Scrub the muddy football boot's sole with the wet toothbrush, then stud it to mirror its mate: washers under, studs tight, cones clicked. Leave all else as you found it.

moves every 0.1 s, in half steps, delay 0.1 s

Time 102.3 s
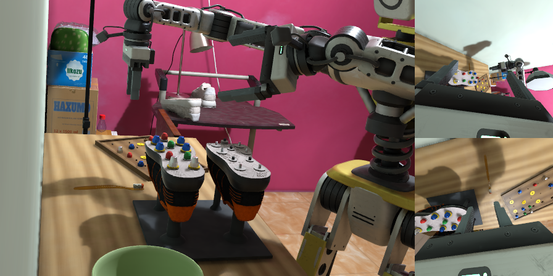C517 R459578572500600500469500595044e510531623 L510539481418532547509425566110e623533431

R501498498 L503498499
R501498498
hold
hold
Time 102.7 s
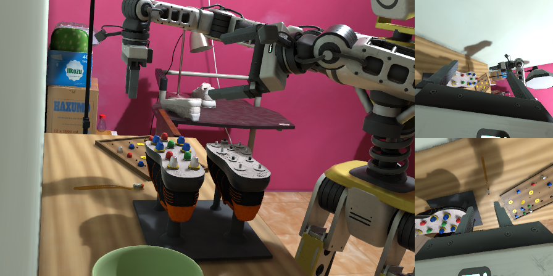C517 R459578573500600500471500596044e510531623 L508539481419532549510425566110e619533430

hold
R495524502
R488552502
R481580503
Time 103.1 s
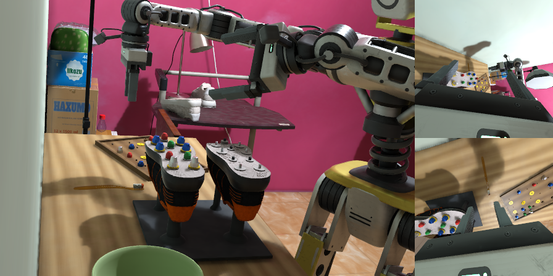C517 R458582573500600500471500596044e510531623 L508539481419532549510425566110e619533430

R477596503
R476604505500502500500
R476604505
R478596506
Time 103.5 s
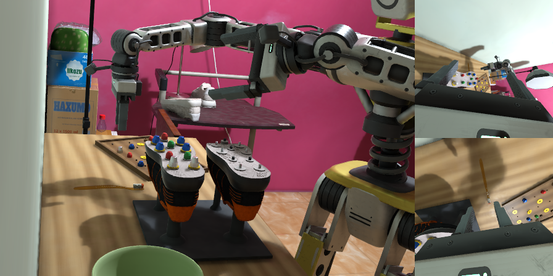C517 R453603574501600500472500596044e508535620 L508539481419532549510425566110e619533430

R481584505
R483570504
R488556503e492512479
R491538500e493506482
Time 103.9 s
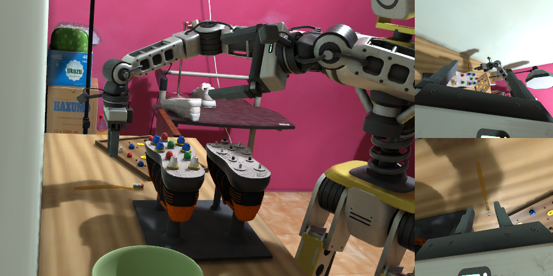C517 R449621575501600500472500596044e505540614 L508539481419532549510425566110e619533430

R493522501
R497512501
hold
hold
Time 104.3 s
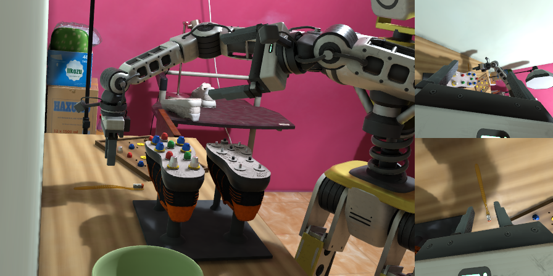C517 R448625575500600500472500596044e503542611 L508539481419532549510425566110e619533430

hold
hold
R500516500500502500487
R502534501
R502552501
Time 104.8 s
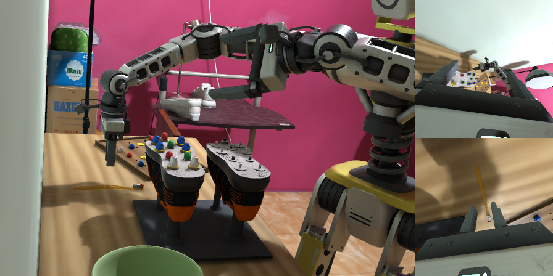C517 R448628575500600500473500596031e503542610 L508539481419532549510425566110e619533430

R502562501499502502500
R502562501
R500556500
R500542500
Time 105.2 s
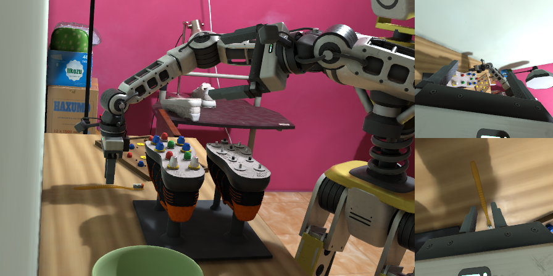C517 R448641575500600500474500596031e502548606 L508539481419532549510425566110e619533430

R500526500
R500512500
R500504500
hold
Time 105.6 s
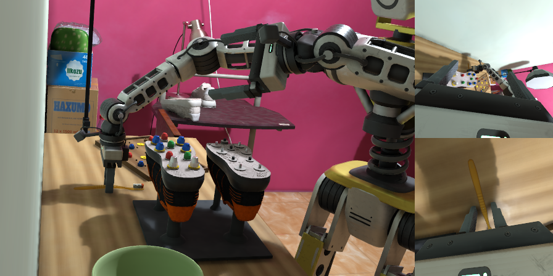C517 R448645575499600500473500596031e502551603 L508539481419532549510425566110e619533430

hold
R500502500500500500468 L500500500500500500460
L500500500500500500460
L500500500500500500460
L498500499500500500460
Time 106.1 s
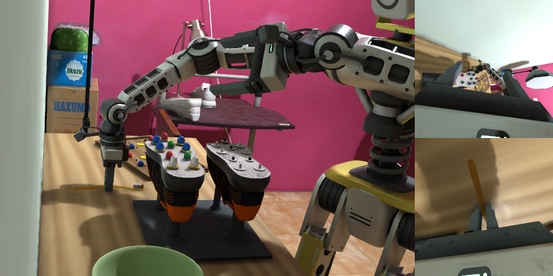C517 R448645575499600500474500596010e502551603 L508539481419532549510425566092e619533430

L498500499500500500462
hold
hold
hold
R500488500
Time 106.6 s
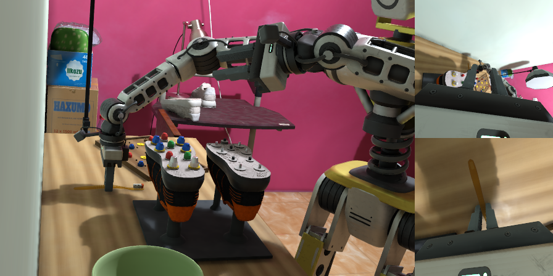C517 R448645575499600500474500596010e502551603 L508539481419532549510425566030e619533430

R500462500
R502430494496494500500
R509406484488484502500 L502500501
R517396470483476504500
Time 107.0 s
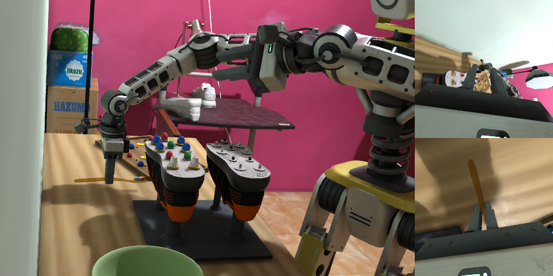C517 R448637575499600498472501596010e503547608 L507539481419532549510425566030e619533430

R524398456482472505500
R529402447482472505500
R531404444481472505500
R531406444480472506500
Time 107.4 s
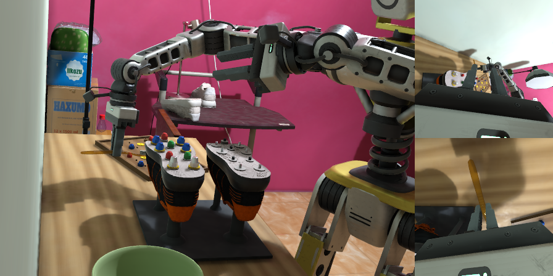C517 R453615566497599485453512588010e507539619 L508539481419532549510425566030e619533430

R531406444481472509500e515480522
R533404444480472511500
R534406441480472511500
R536412437482474512500
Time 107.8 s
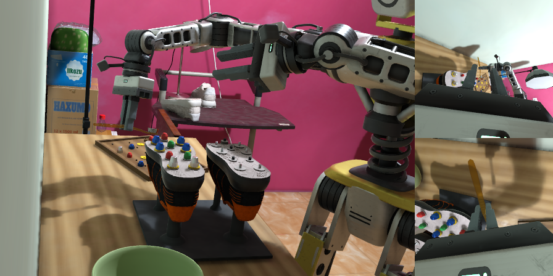C517 R460593553494595470435520573010e511535625 L508539481419532549510425566030e619532430

R538414432481474514500
R543422425481474514500
R548430420482474516500
R551442413482476516500e489486480
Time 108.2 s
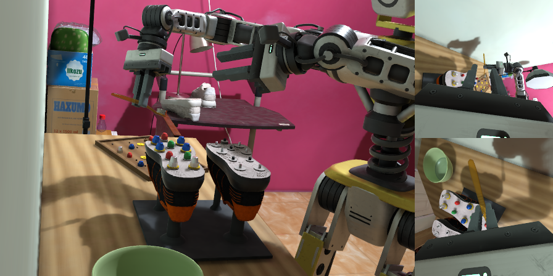C517 R468577541493590457421521558010e511533624 L508539481419532549510425566030e619532430

R554452410481476518500e487480475
R556462406481476518500e483486469
R557472403481476518500e480488461
R556486406483478519500e480492461 L489512506
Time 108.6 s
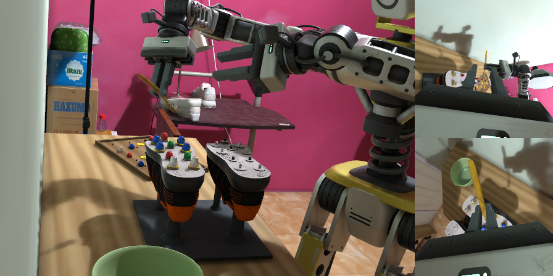C517 R481563519490581442408515537010e507530619 L508539481419532549510425566030e619533430

R553492414485482520500 L471534516
R544498430487484516500 L457548523
R530500450489488510500 L455552524
R516500472493494506500 L465540520
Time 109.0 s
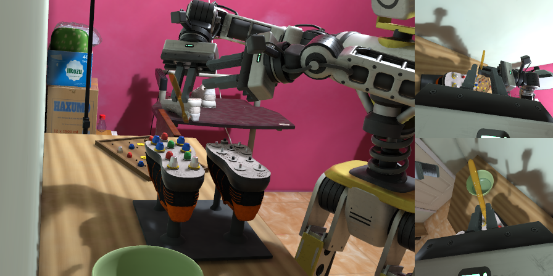C517 R492561500489572432402505521010e503529609 L502545484419532549510425566030e614536432

R507500490 L483518510
L497504501
hold
hold
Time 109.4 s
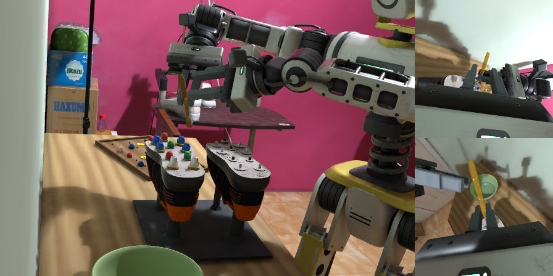C517 R495561496489570429402504519010e502529607 L497550487419532549510425566030e610538434

hold
R500500500 L481506514501500498500
L462514527502500496500e462494523
L453520532e452498531
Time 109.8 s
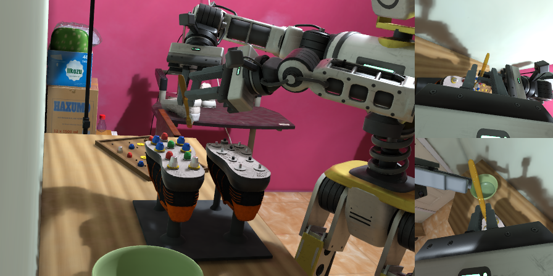C517 R495561496489570430402504519010e502529607 L495551488419532549510425565030e608539435

L456516527e459508530
L474510515
hold
hold
